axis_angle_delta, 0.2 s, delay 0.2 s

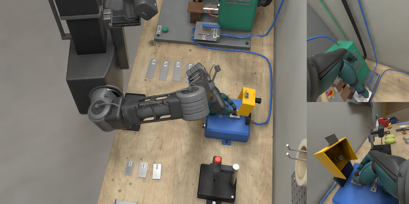R 550 -116 124, 75 -5 -66, -7 -100 0, 4, tips 15 32 124, 16 58 126, 6 44 64, -10 43 57. L 556 291 426, 11 -7 -99, -73 -68 -4, 96, tips 15 12 123, 21 -106 124, 4 -106 125, -13 -107 122. Base. Camera 254 -997 1537, -3 56 -83, 100 -4 -6

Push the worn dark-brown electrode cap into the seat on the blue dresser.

right position: 0.3 -0.4 -0.8; gripper: 0.0; thumb: 0.1 0.7 -0.2; index: 0.1 -0.6 -0.2; middle: 0.0 0.0 0.0; ring: 0.0 0.0 0.0
left position: 0.0 0.0 0.0
base: 0.0 0.0 0.0
